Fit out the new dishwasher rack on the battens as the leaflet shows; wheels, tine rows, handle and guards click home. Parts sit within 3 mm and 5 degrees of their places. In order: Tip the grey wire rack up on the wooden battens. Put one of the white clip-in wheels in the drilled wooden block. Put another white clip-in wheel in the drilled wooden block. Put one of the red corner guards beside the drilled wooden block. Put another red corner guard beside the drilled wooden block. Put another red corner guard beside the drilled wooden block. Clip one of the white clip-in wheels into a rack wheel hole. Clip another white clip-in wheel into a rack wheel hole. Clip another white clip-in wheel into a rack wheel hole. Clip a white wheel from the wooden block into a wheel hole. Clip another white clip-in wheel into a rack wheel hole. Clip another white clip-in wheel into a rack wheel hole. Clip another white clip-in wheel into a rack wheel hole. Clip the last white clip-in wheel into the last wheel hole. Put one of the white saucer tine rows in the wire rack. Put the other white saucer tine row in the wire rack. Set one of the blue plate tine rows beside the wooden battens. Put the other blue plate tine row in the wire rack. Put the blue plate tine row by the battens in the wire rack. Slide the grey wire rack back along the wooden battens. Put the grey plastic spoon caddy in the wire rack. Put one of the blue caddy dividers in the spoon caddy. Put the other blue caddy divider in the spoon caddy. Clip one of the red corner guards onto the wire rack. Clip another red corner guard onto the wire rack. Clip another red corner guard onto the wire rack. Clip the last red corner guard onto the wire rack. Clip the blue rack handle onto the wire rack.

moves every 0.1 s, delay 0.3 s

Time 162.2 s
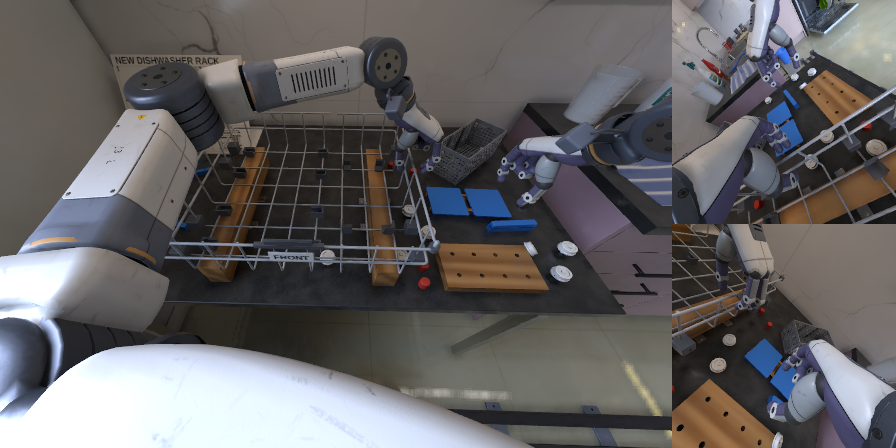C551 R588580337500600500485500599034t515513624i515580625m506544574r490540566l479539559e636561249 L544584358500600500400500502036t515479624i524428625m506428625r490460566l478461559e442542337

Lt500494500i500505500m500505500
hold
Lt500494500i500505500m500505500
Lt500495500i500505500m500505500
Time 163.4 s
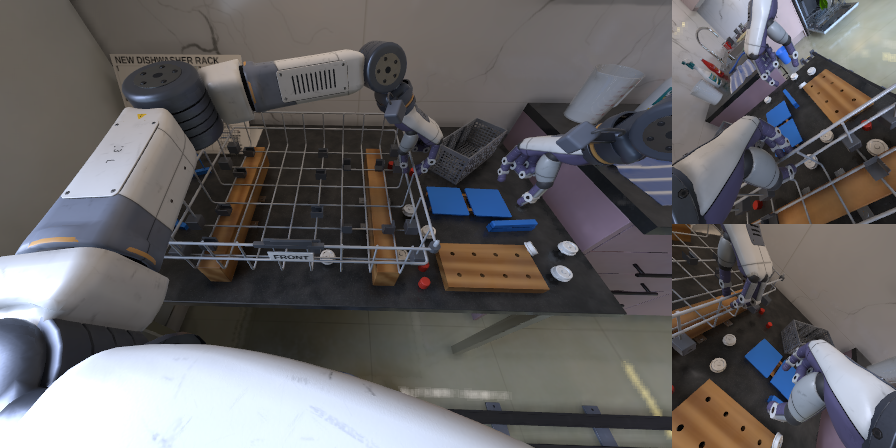C551 R588579337500600500485500599034t515513624i515580625m506544574r490540566l479539559e636561249 L544585358500600500400500502011t516467624i524441626m506440625r490460566l478461559e442541337

Lt500495500m500505500
Lm500501500
Lt501490496i498507497m500504497r500500499l500500499
Lt503477489i496514494m499510494r500500497l500500497
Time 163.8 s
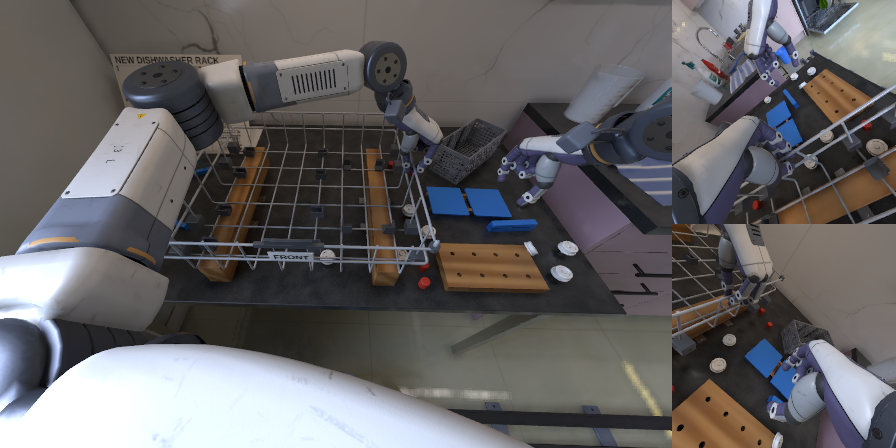C551 R588579337500600500485500599034t515513624i515580625m506544574r490540566l479539559e636561249 L544585358500600500400500502000t515461625i524447626m506446625r490460566l478461559e442541337

Lt505465479i494520490m498517489l501500497
Lt506464478i494520490m498516490r500500497
Lt505466479r500500497l501499498
L500496499500500499500i493520489l501499498
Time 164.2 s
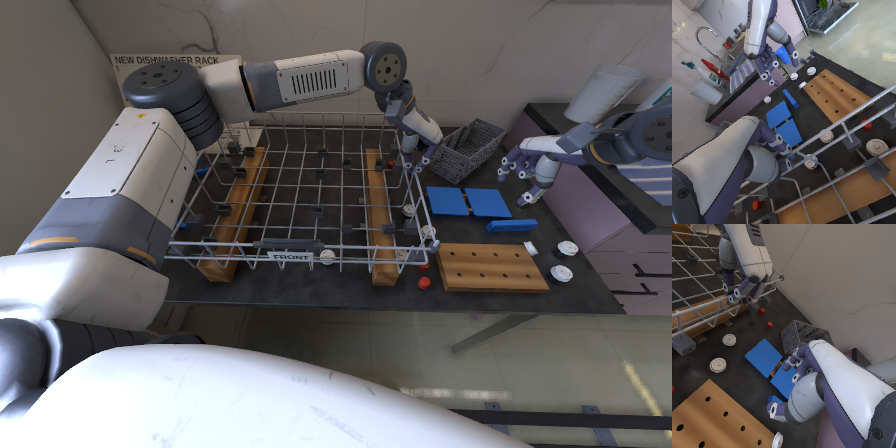C551 R588579337500600500485500599034t515513624i515580625m506544574r490540566l479539559e636561249 L544585358500600500400500502000t515458624i524450626m506449624r490460565l478461559e442541337

L499491499t504467480i493521489r500500497l500499498
L498486499500501498500r500499497l500500498
L496481500501501496500l500500498
L495478500500500496500r500499498l500499498
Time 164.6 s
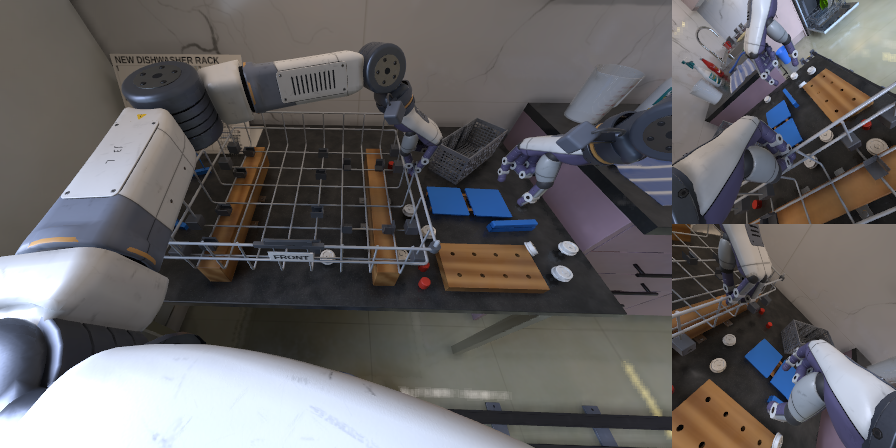C551 R588579337500600500485500599034t515513624i515580625m506544574r490540566l479539559e636561249 L544585358500600500400500502000t516455623i524450625m506453622r490460561l479460555e442541336

L493473500500500496500r500499498l500499498
L492471499500500495500
L491471499500500495500r500499499l500499499
L489470499500500494500e486493497
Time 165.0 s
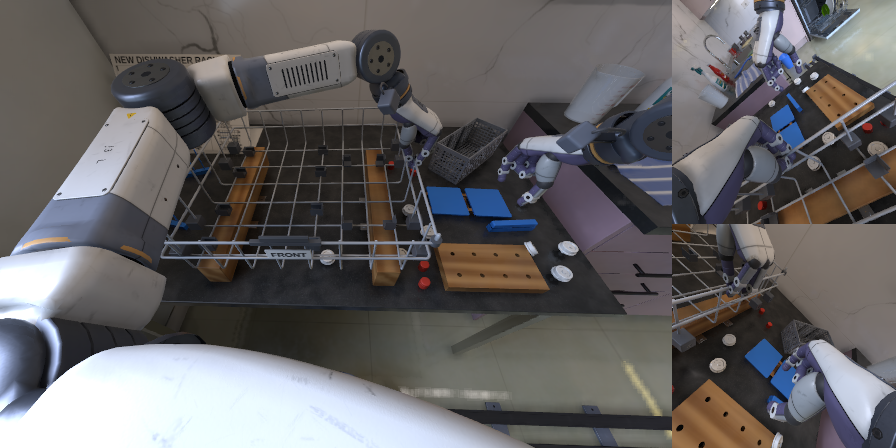C551 R588579337500600500485500599034t515513624i515580625m506544574r490540566l479539559e636561249 L542579358504600500400504502000t516455623i524450625m506453622r490459558l478459553e439540336

L488468500500500494500r499499499e484493496
L486467500500500494500r499499499e484494496
L484466500499501493500e482495495
L483466500499501493500e483496495
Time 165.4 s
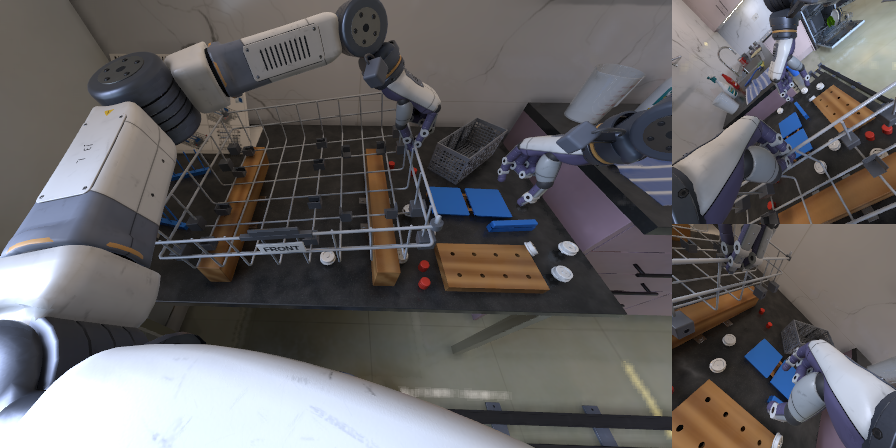C551 R588579337500600500485500599034t515513624i515580625m506544574r490540566l479539559e636561249 L539569358511599500401511502000t516455623i524450625m506453622r490458557l478458551e433538335

L481466500500500493500t504467481e482495494
L480466499500500493500
L478465499500500493500
L477466500500500493500t504467480i493521489
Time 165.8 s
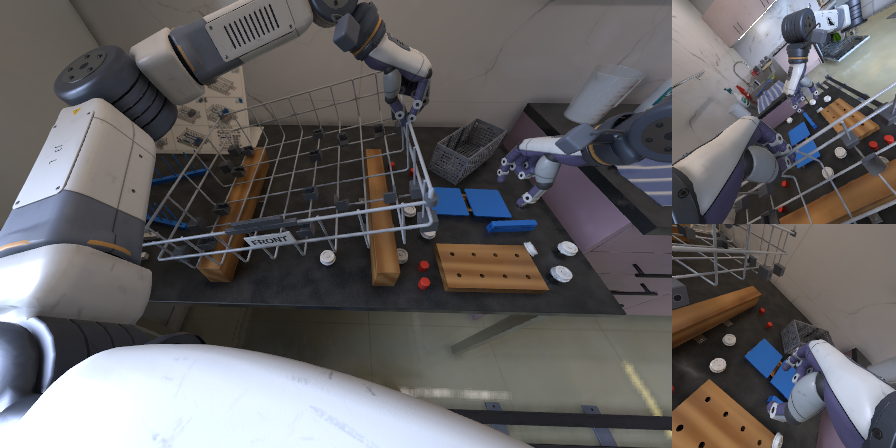C551 R588580337500600500485500599034t515513624i515580625m506544574r490540566l479539559e636561249 L533556358521598499402521502000t516455623i524450625m506454622r490457556l478458551e426536333

L476467500500500493500
R500500499 L476468500499501493500
L475469500499501493500e483499492
L475470500500500493500m498512492e482498491
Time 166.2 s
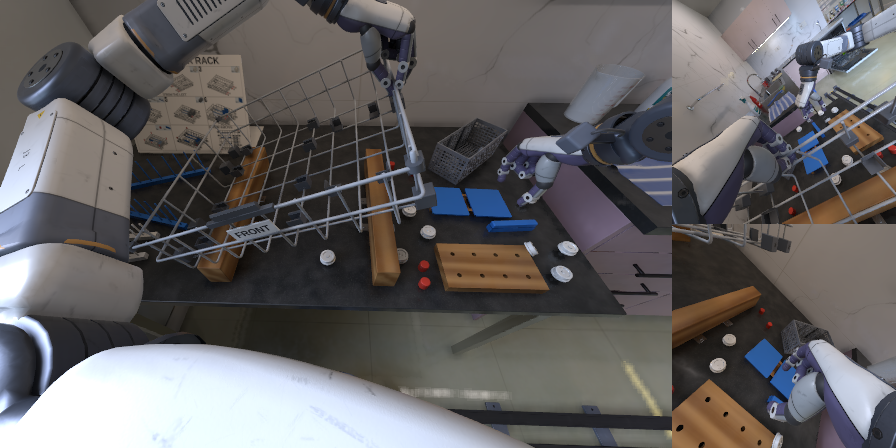C551 R588580337500600500485500599034t515513624i515580625m506544574r490540566l479539559e636561249 L524540358532595500405532502000t516456623i524450625m506454622r490457556l478458551e418535330

L474471500500500493500e483499491
L474473499500500493500e485500492
L475475499500500494500e487502493
L476477499499501494500e488502493
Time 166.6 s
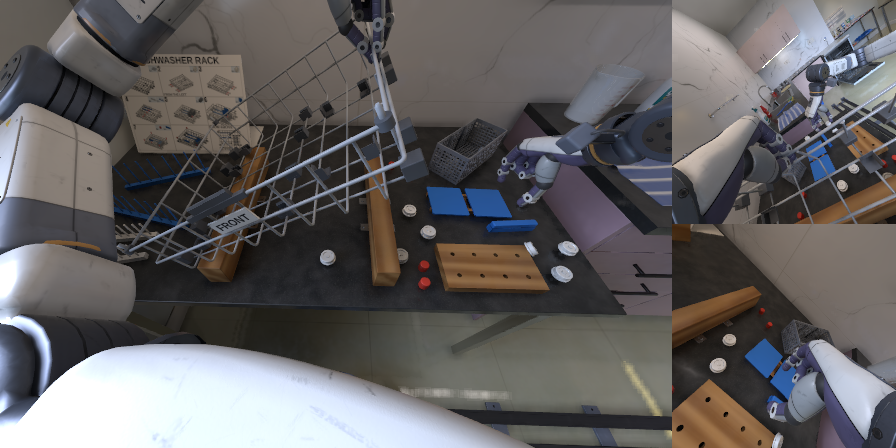C551 R588580337500600500485500599034t515513624i515580625m506544574r490540566l479539559e636561248 L513528359542591499409542502000t516456623i524451625m506454622r490457556l478458551e410535327

L477478500499501494500e489500493
L479480500500500495500
L480481499500500495500t504466480
L482484499500500496500
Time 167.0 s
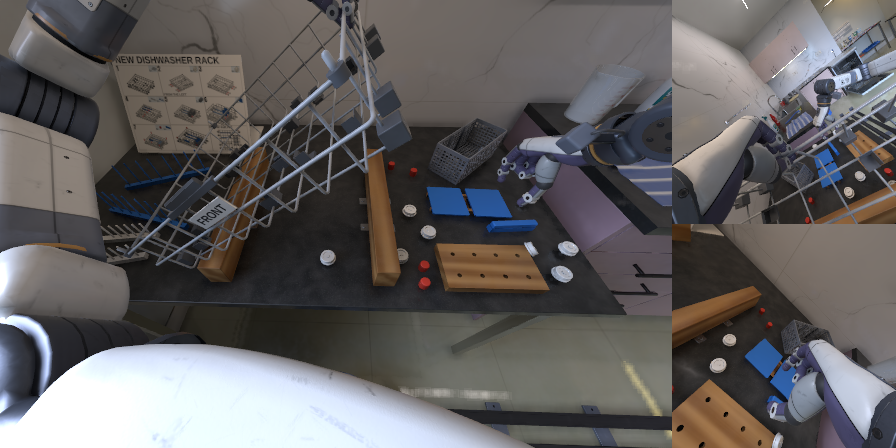C551 R588580336500600500485500599034t515513624i515580625m506544574r490540566l479539559e636561248 L502518359551586499414551502000t516456623i524451625m506454622r490457556l478458551e404536323

L484485499500500496500
L487487499500500497500
L490489499500501498500
L494492499500501499500
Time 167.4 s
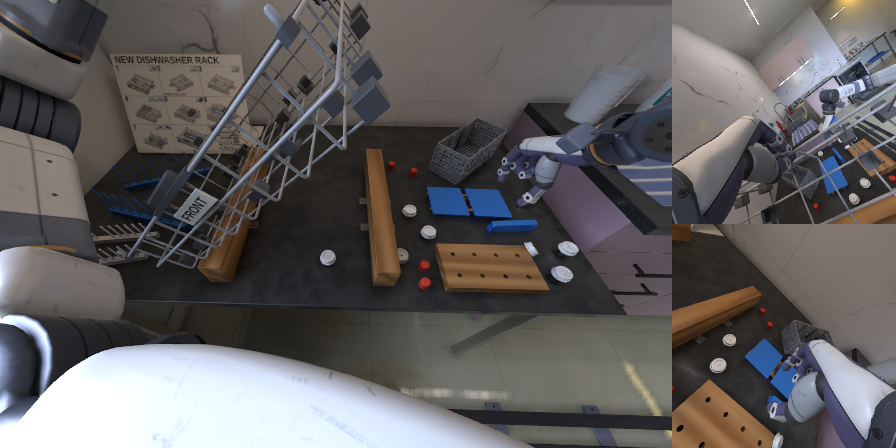C551 R588580337500600500485500599034t515513624i515580625m506544574r490540566l479539559e636561248 L493512359558582499418558502000t516457623i524451625m506455622r490457556l478458551e399537320

L498494498500500499500
hold
hold
hold
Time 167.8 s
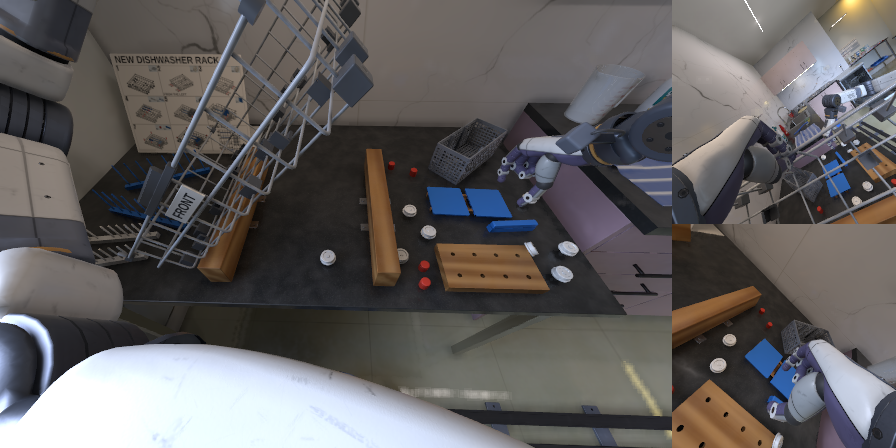C551 R588580336500600500485500599034t515513624i515580625m506544574r490540566l479539559e636561248 L488509359561579499421561502000t516457623i524452625m506455622r490457556l478458551e397538319

R495502497500499501500
R487505495499499503500
R476510492499499505500 Li493520489
R467513490499498507500 L502496499
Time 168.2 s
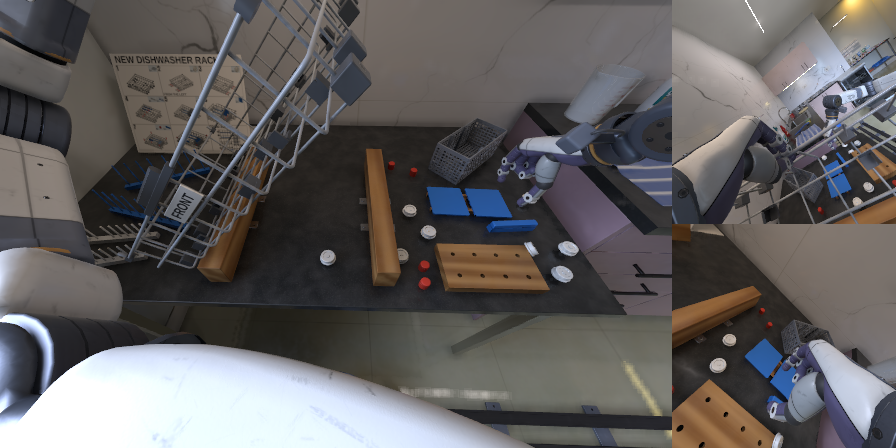C551 R588580336500600500485500599034t515513624i515580625m506544574r490540566l479539559e636561248 L488509359561579499421561502000t516457623i524452625m506455622r490457556l478458551e397538319

R462516488499498509500e497508504
R458517487498498509500
R457518487498497509500
R457518487498497510500
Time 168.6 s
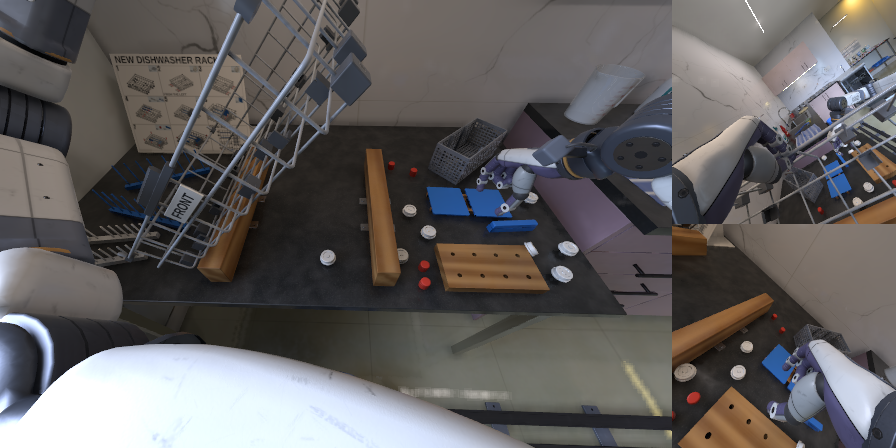C551 R576584333492600498483500598034t515513624i515580625m506544574r490540566l479539559e635564250 L488509359561579499421561502000t516457623i524452625m506455622r490457556l478458551e397538319

R457518487498498510500 Lt504466481
R459518487499498509500
R464519489499498508500
R471519491499498507500 Lt504466480i494519490
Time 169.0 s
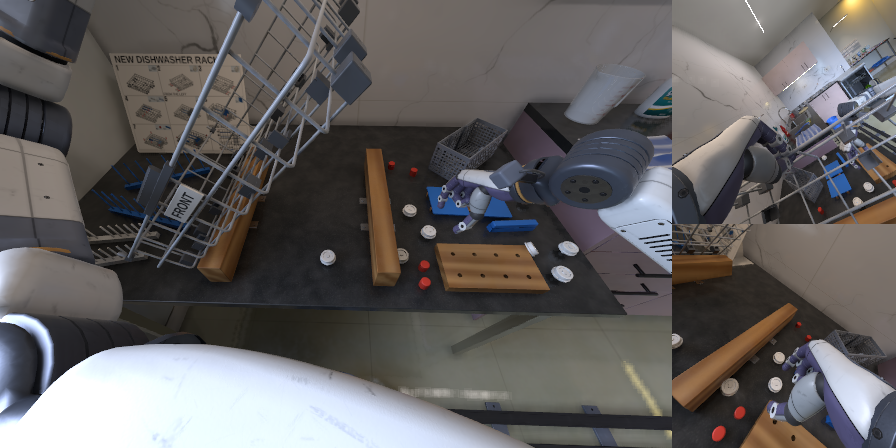C551 R557592328478597495479501598034t515513624i515580625m506544574r490540566l479539559e633569253 L488508359561579499421561502000t516457623i524452625m506455622r490457556l478458551e397538319

R481520493 Lt504465480
R490519496500500502500 Li494519490
R496515498500500501500
R500510499
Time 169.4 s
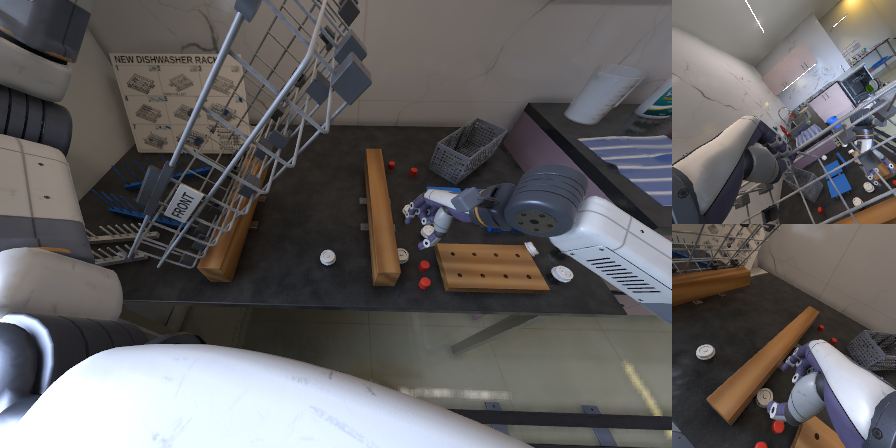C551 R542600324468594492476500597034t515513624i515580625m506544574r490540566l479539559e629576256 L488508359561579499421561502000t515457623i523452625m506455622r490457556l478458551e397538319

R501505499
hold
hold
hold
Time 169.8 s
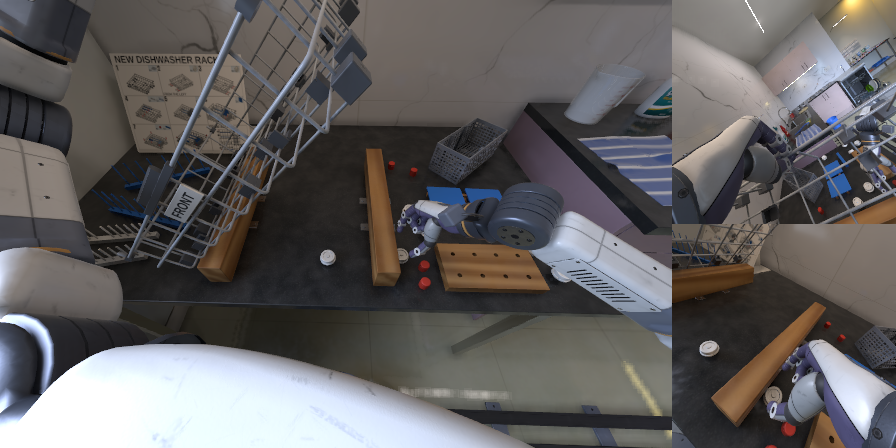C551 R540606323467594492476500597034t515513624i515580625m506544574r490540566l479539559e628580256 L488508359561579499421561502000t515457623i523451625m506455622r490457556l478458551e397538319

hold
hold
R501499499
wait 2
R502504498
R502510498500500501500
R501518499
R501523499e500506493
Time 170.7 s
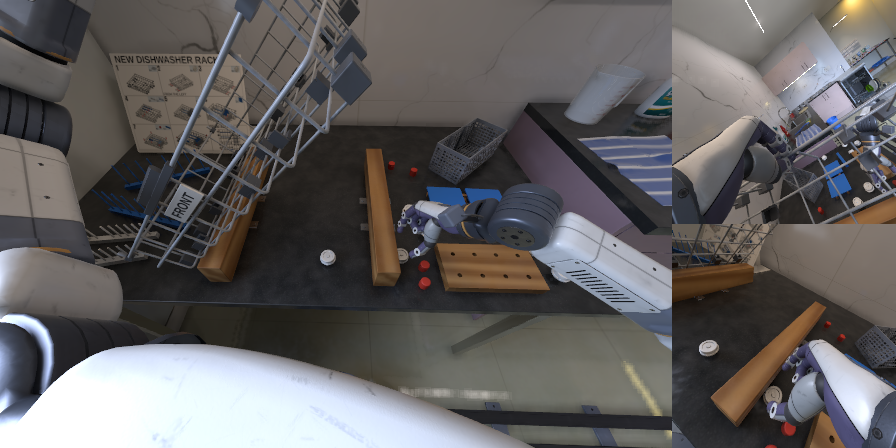C551 R540606323467594492476500597034t515513624i515580625m506544574r490540566l479539559e628581256 L488508359561579499421561502000t515457623i523451625m506455622r490457556l478458551e397538319

R501521499
R502518499
R501513499
R501508499
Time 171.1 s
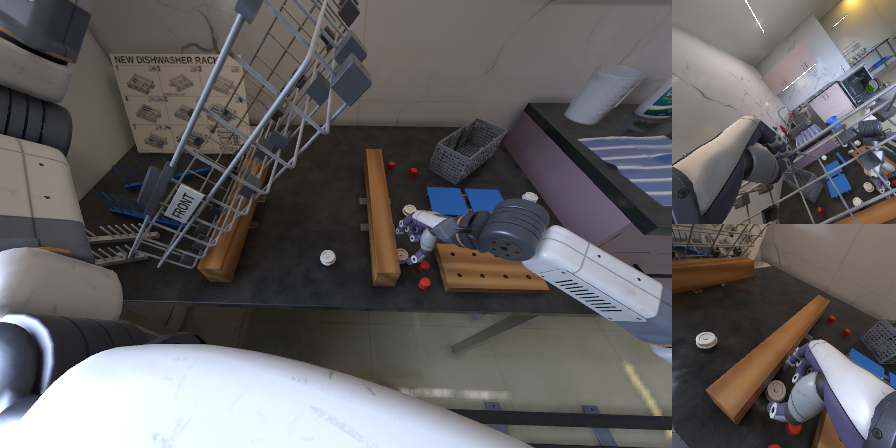C551 R540614323467594492476500597034t515513624i515580625m506544574r490540566l479539559e628583253 L488509359561579499421561502000t515457623i523451625m506455622r490457556l478458551e397538319

R500504499
hold
hold
Rt500506500i500495500
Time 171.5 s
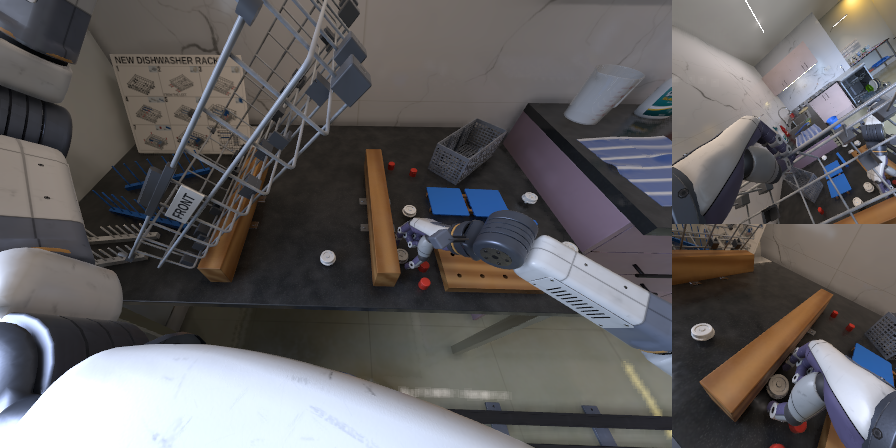C551 R541620323467594492476500597034t515513624i515580625m506544574r490540566l479539559e628585251 L488509359561579499421561502000t515457623i523451625m506455622r490457556l478458551e397538319

hold
Ri500495500
Rt500504500i500495500
Rt500504500i500495500
Ri500495500
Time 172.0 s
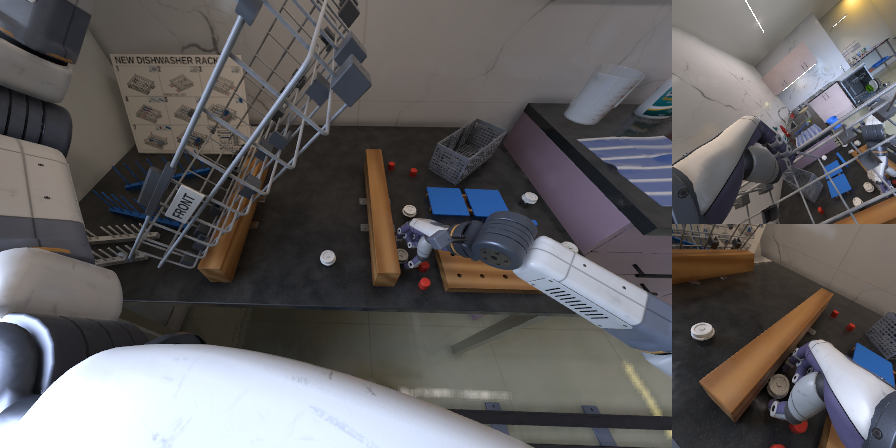C551 R540620323467594492476500597030t515516624i515578625m506544574r490540566l479539559e628586251 L488509359561579499421561502000t515457623i523451625m506455622r490457556l478458551e397538319

Rt500504500i500495500
Rt500504500i500495500
Rt500504500i500494500
Rt500502499i500496499
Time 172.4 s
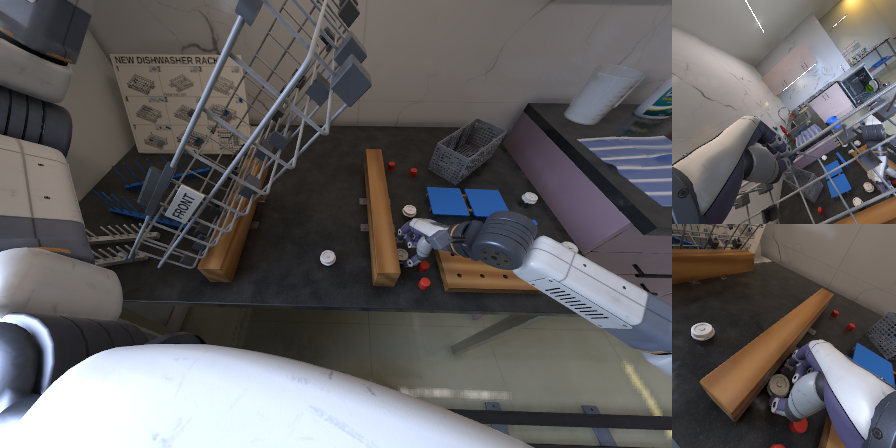C551 R540620323467594492476500597021t515522624i515571626m506544574r490540566l479539559e628586251 L488509359561579499421561502000t515457623i523451625m506455622r490457556l478458551e397538319

Rt501508498i501491497m500500498r500500498l500500499
Rt501513497i502487496m500500497r500500497l500500497
Rt501515497i502487497m500500497r500500497
Rm500500497r500500497l501500497
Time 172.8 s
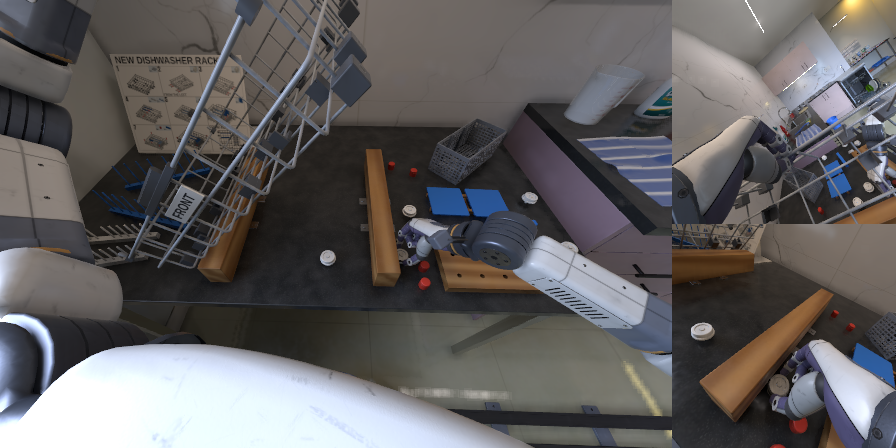C551 R540620323467594492476500597018t515523624i515568626m506544574r490540566l479539559e628586251 L488509359561579499421561502000t515457623i523451625m506455622r490457556l478458551e397538319

Rm500500497r500500497
Ri501486496m500500497r500500497l501501498
Rm500500497r500500497l500501498
hold
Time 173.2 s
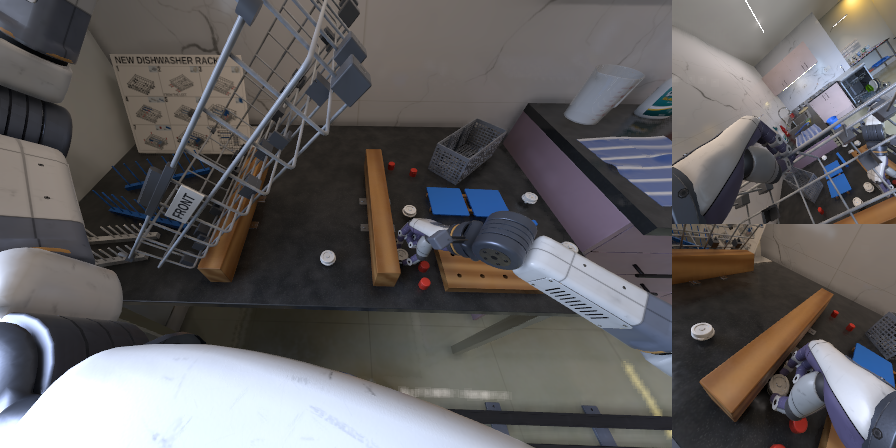C551 R540620323467594492476500597016t515524624i516568625m506544570r490540562l479539556e628586251 L488509359561579499421561502000t515457623i523451625m506455622r490457556l478458551e397538319

R501496499m500500497r500501497l500500498
R501492499
R501486499m500500497l500501498
R502480499
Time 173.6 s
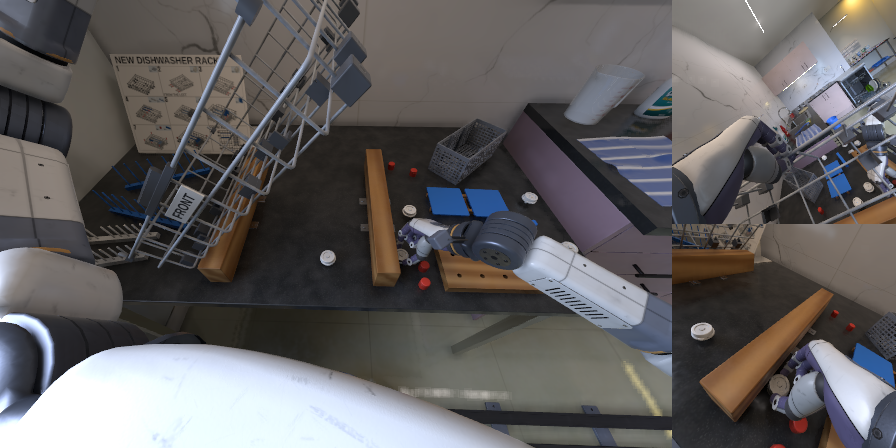C551 R540620323467594492476500597016t515524624i515567625m506544567r490540559l479540553e628586251 L488509359561579499421561502000t515457623i523451625m506455622r490457556l478458551e397538319

R508476499m500501498r500501499
R516477499
R529484499
R540491499r499501499
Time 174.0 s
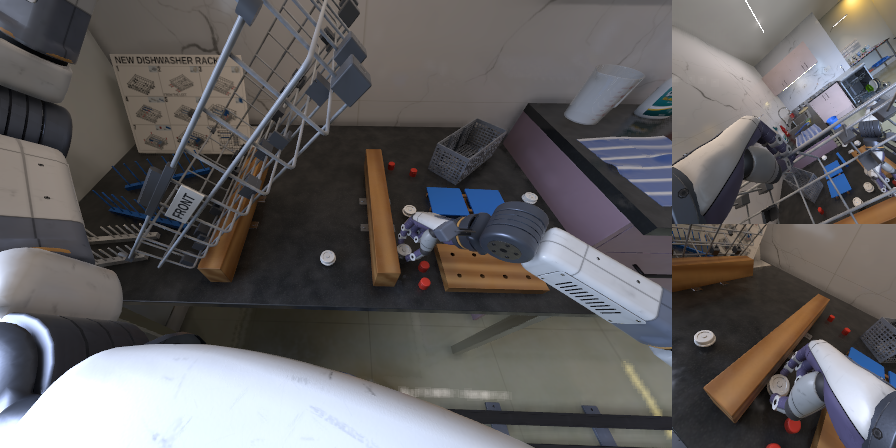C551 R541614323467594492476500597016t515524624i515567625m506544564r490541557l478541551e628583252 L488509359561579499421561502000t515457623i523451625m506455622r490457556l478458551e397538319

R547496499501500500500
R549498500
R549498500501500500500
R549499499501500500500
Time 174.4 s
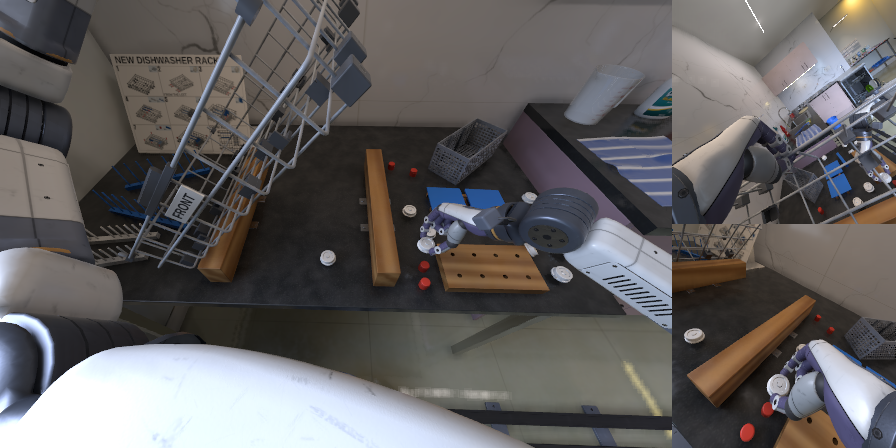C551 R555608323467594492476500597017t515524624i515567625m506545563r490542556l478541551e633577246 L488509359561579499421561502000t515457623i523451625m506455622r490457556l478458551e397538319

R544502499501500500500
R537504499
R525507500
R514510499
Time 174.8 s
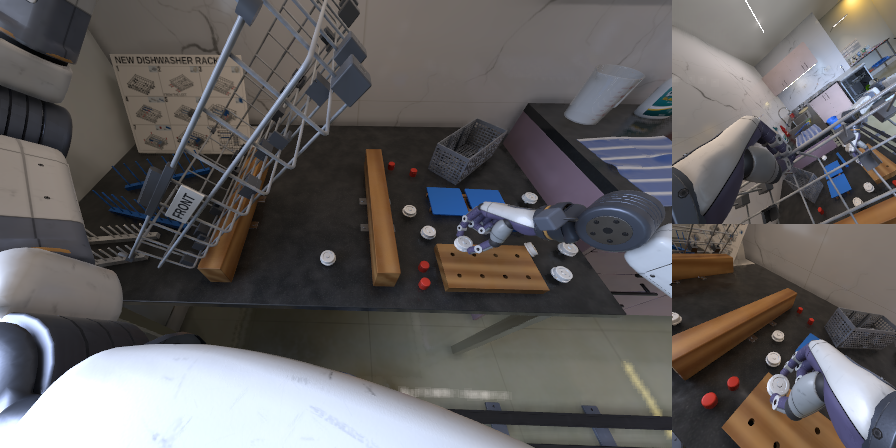C551 R576607324467594494476498597017t515524624i515567625m506545563r490542556l478541551e638571232 L488509359561579499421561502000t515457623i523452625m506455622r490457556l478458551e397538319

R506510499
R502507499
R500504499
hold
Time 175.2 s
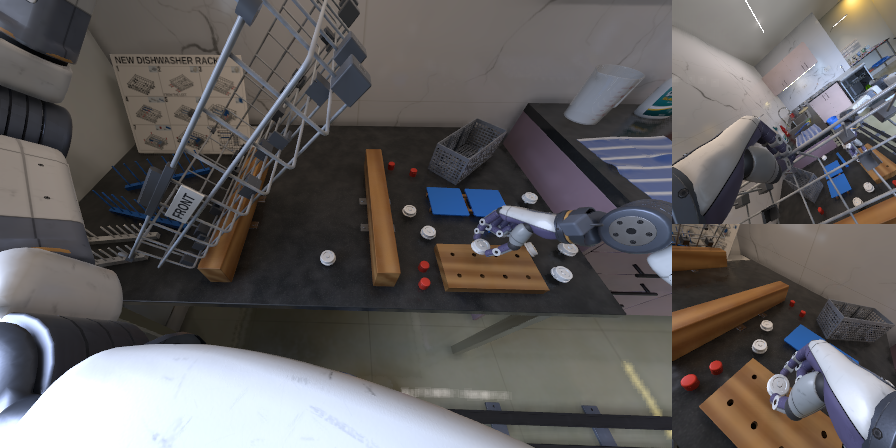C551 R584610324467594494476498597017t515524624i515567625m506545563r490542556l478541551e639570227 L488509359561579499421561502000t515457623i523451625m506455622r490457556l478458551e397538319

R500500499501500500500
hold
R501499499
hold
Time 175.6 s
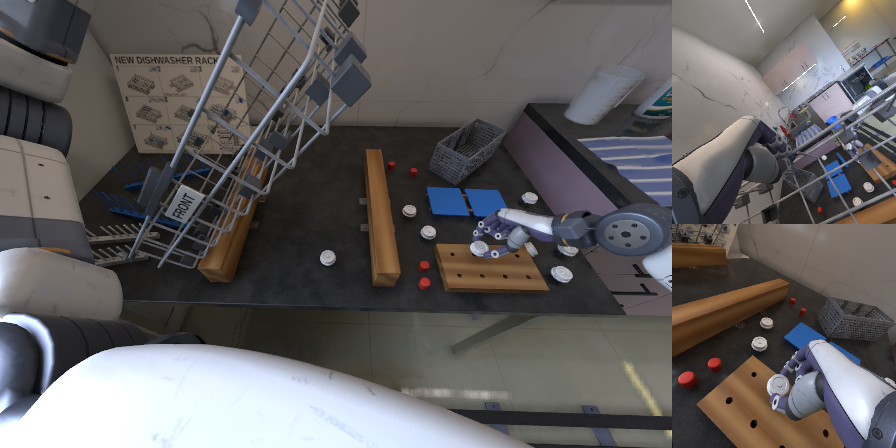C551 R585612324467594494476498597017t515524624i515567625m506545563r490542556l478541551e639570227 L488509359561579499421561502000t515457623i523451625m506455622r490457556l478458551e397538319

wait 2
R501500499
R501502499
R501504499499500501500
R501504499
R501505499
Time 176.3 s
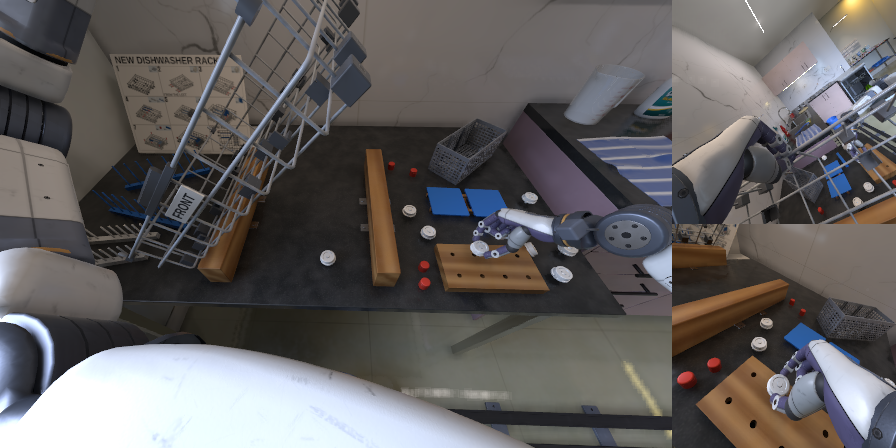C551 R585612324467594494476497597017t515524624i515567625m506545563r490542556l478541551e639570227 L488509359561579499421561502000t515457623i523451625m506455622r490457556l478458551e397538319

R501505499
R501505499
R501505499
R500506499
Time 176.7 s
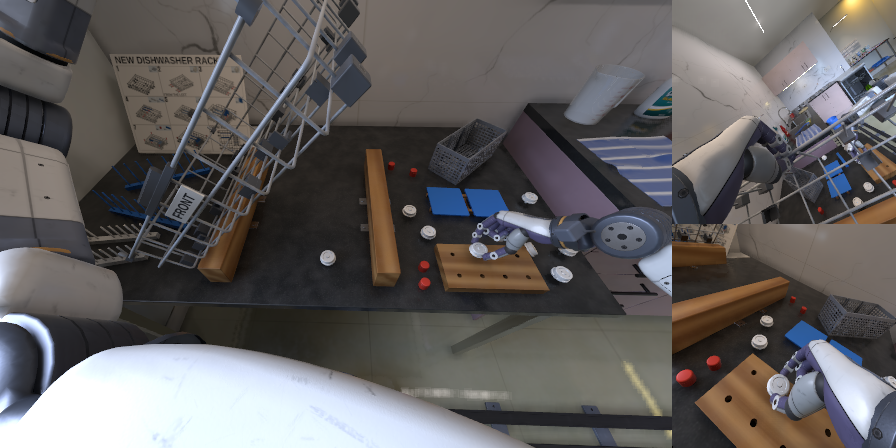C551 R585615324466594493476498597017t515524624i515567625m506545563r490542556l478541551e639571227 L488509359561579499421561502000t515457623i523451625m506455622r490457556l478458551e397538319

R500506499
R500505499
R501503499
hold
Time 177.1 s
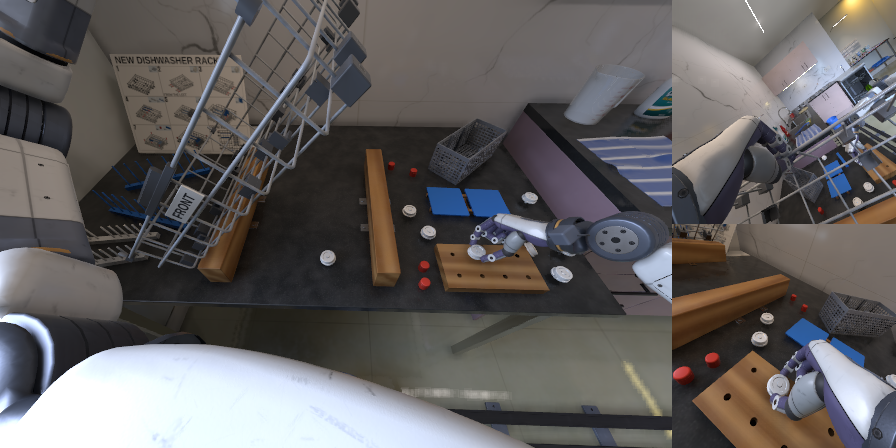C551 R585617324466594493476498597017t515524624i515567625m506545563r490542556l478541551e639572227 L488509359561579499421561502000t515457623i523451625m506455622r490457556l478458551e397538319

Rt500511498i502490498r500501500
R500500498t500504499i501497499
Rt500499500i500501500r500499500
Rt500497500i499503500r500499500
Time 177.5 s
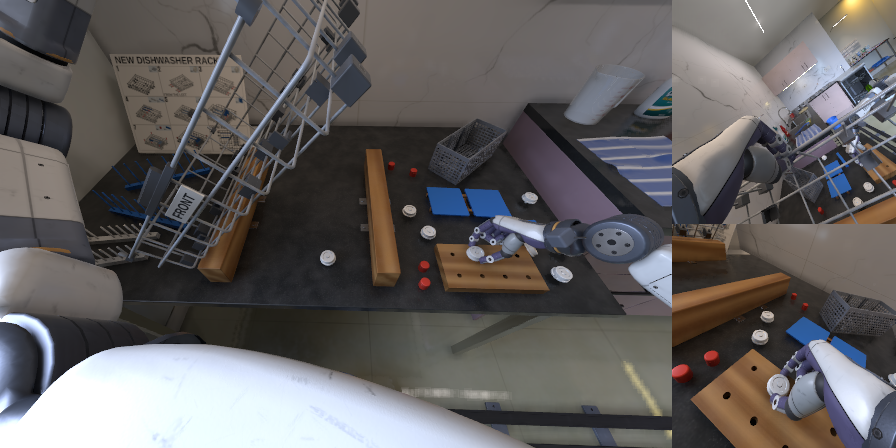C551 R585618324466594493476498597017t515524624i515567625m506545563r490542556l478541551e638572227 L488509359561579499421561502000t515457623i523451625m506455622r490457556l478458551e397538319

Rt500495500i499504500
Rt500492500i500508500m500499505r500500503l500500503
Rt501495500m500500506r500499504l500499503
Ri501504500m500500506r500499507l500499504
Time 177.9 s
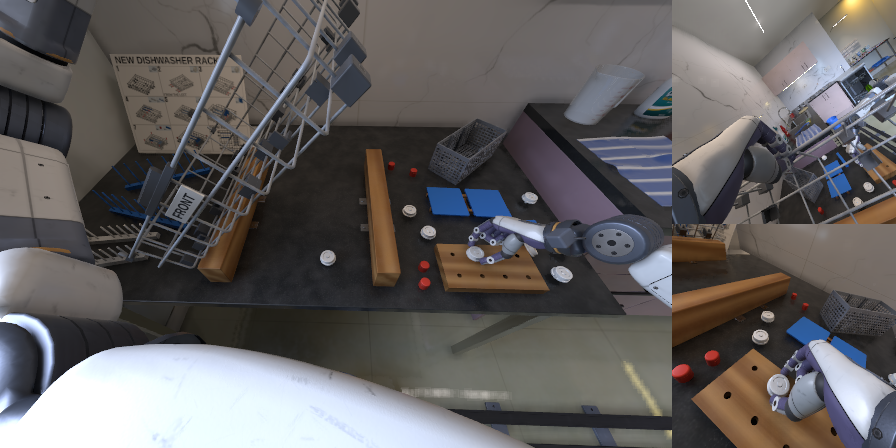C551 R585618324466594493476498597020t515522624i514570625m506545563r490542556l478541551e639572227 L488509359561579499421561502000t515457623i523451625m506455622r490457556l478458551e397538319

Rm500500506l501499504
Rm500499505r500500504l500500503
Rm500499504r500500502l500500502
Rr500500502l500500502
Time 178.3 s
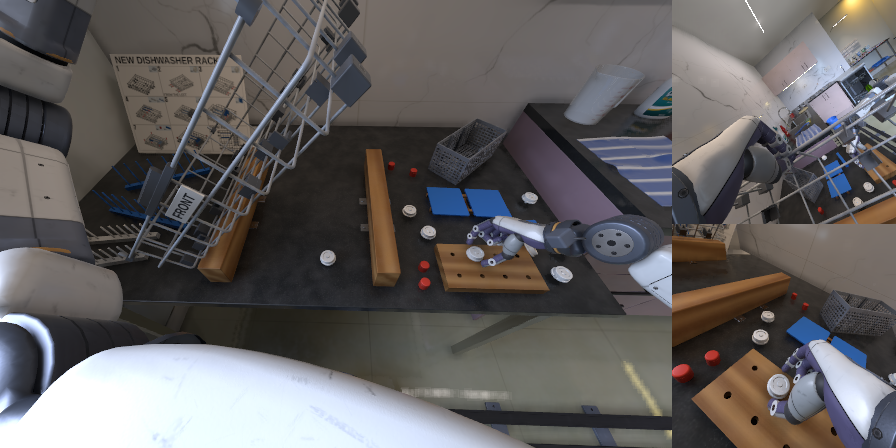C551 R585618324466594493476498597029t515516624i515577625m506545569r490540562l478540555e638572227 L488509359561579499421561502000t515457623i523451625m506455622r490457556l478458551e397538319

hold
hold
R501497499l501499501
R501493499
R500486499e502492501
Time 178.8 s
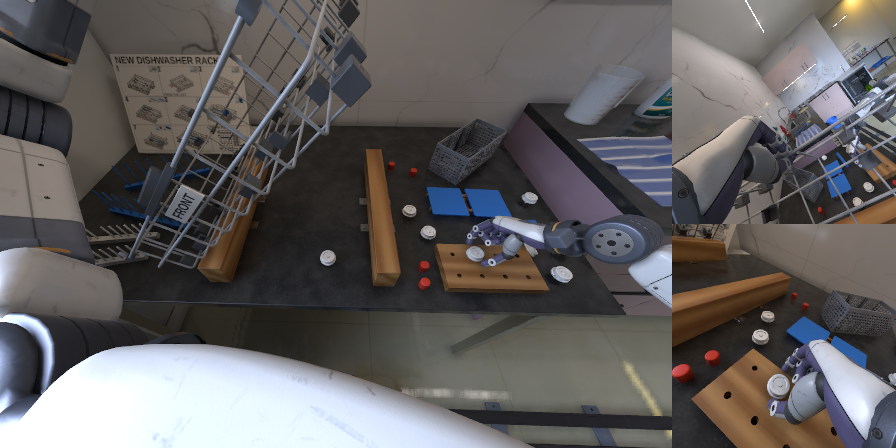C551 R585618324466594493476498597029t515516624i515577625m506543574r490540566l478540559e638572227 L488509359561579499421561502000t515457623i523451625m506455622r490457556l478458551e397538319

R499479499t500497500i500503500
R493475499500499499500
R484475499500499498500
R471480499501498497500
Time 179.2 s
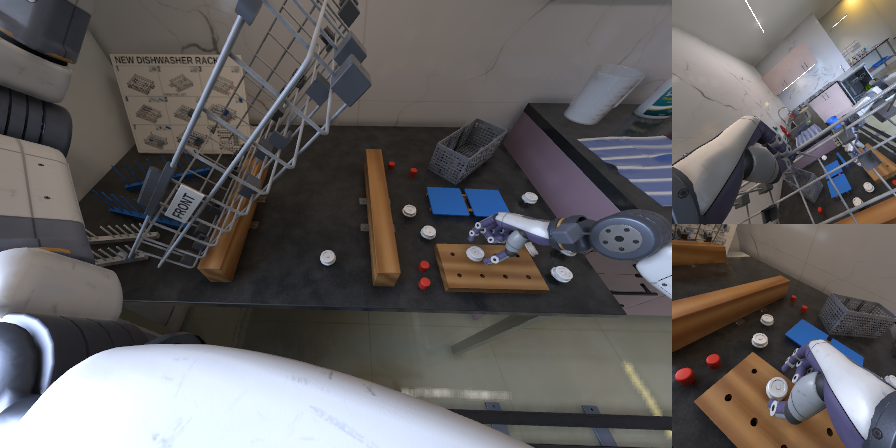C551 R585614324466594493476498597029t515516624i515577625m506543574r490540566l479539559e639570227 L488509359561579499421561502000t515457623i523451625m506455622r490457556l478458551e397538319

R459485498502497496500
R452489498502496495500
R449491498502496495500
R449491498502495495500
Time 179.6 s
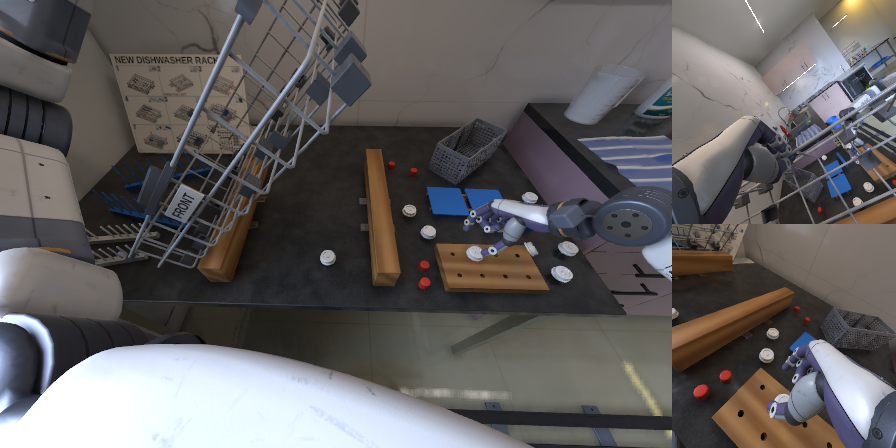C551 R578605324469595493474498597033t515514624i515580625m506543574r490540566l479539559e639569231 L488509359561579499421561502000t515457623i523452625m506455622r490457556l478458551e397538319

R449492497502495495500
R449493498502496495500e480503547
R448493498502496494500e476501550
R449495498502496494500
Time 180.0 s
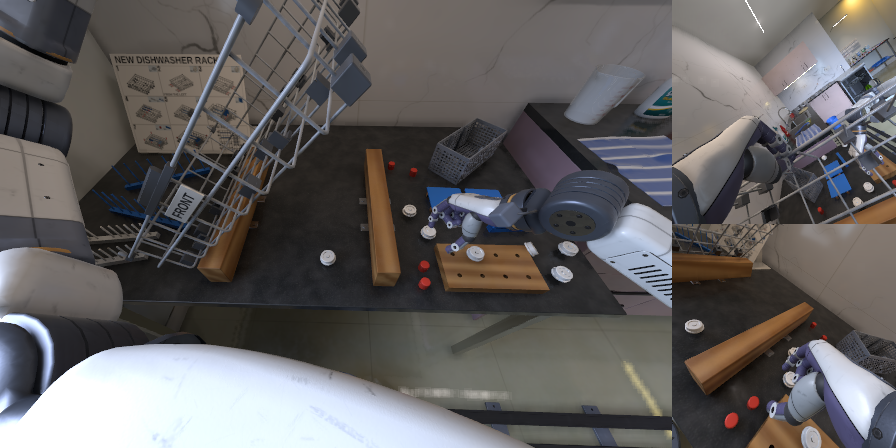C551 R554601323478597495467498594033t515514624i515580625m506543574r490540566l479539559e635573246 L488509359561579499421561502000t515457623i523451625m506455622r490457556l478458551e397538319

R448497497502496495500
R448499497502496495500
R448500498502496495500
R449499498502496495500
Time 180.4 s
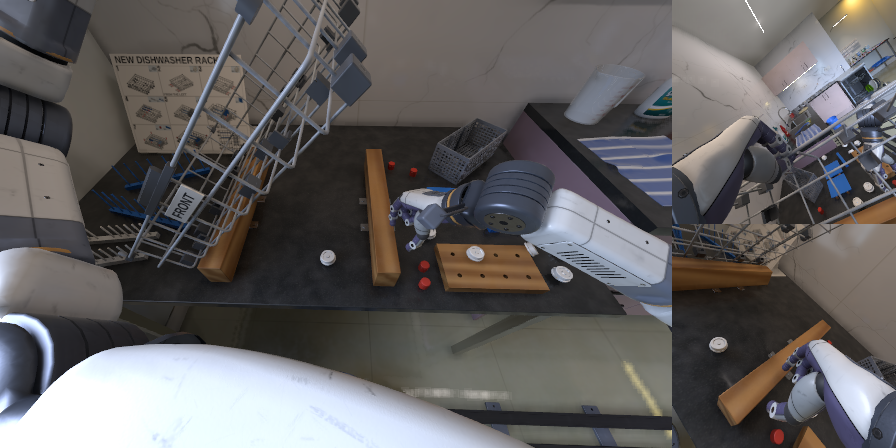C551 R532599323487599496461498592033t515513624i515580625m506543574r490540566l479539559e624574267 L488509359561579499421561502000t515457623i523451625m506455622r490457556l478458551e397538319

R450500497502496495500
R455502497502496495500
R461506498502496496500
R475511498e475499512
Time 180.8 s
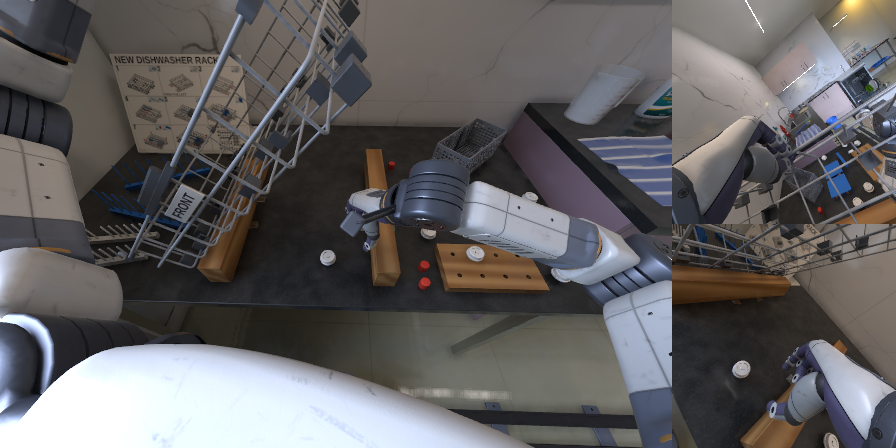C551 R510599322494600498456499590033t515513624i515580625m506543574r490540566l479539559e605575286 L488509359561579499421561502000t515457623i523451625m506455622r490457556l478458551e397538319

R487515498501499499500e489503504
R496513499
R500509499
R501505499
